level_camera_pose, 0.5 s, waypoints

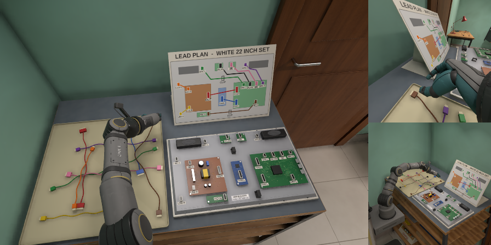R -125 673 517, -11 74 67, 98 -2 19, 14, tips 13 21 105, 13 58 106, 5 36 62. Base. Camera 1601, 0 81 59, 100 0 0
R469668379489574567598498519014t500500500i500500500m500500500 B500500500

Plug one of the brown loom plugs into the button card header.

R467681389492571570599501511014i500499500
